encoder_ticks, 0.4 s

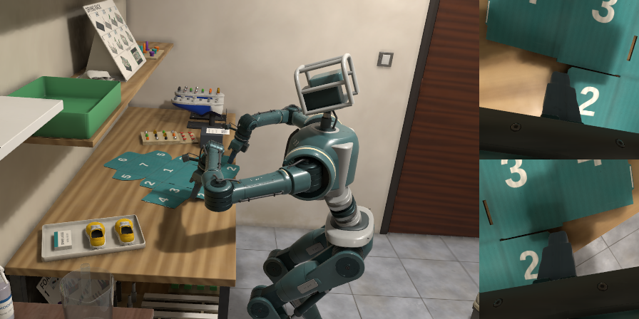R joints 84 60 -83 124 70 -87 70, 441 -235 824, 33 -4 -94, -10 -100 1, 0. L joints 83 43 -81 116 68 -89 66, 469 148 824, 34 -1 -94, -8 -100 -2, 0. Torso joints 245. Base. Camera -78 1632 1630, 23 -90 -38, -96 -28 7
3001,2728,1106,3461,2841,1058,2839,0,2987,2543,1123,3367,2824,1039,2803,0,245,0,0,2048

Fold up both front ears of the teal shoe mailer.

3042,2679,1141,3449,2895,1011,2860,0,3027,2497,1156,3354,2873,997,2822,0,245,0,0,2048
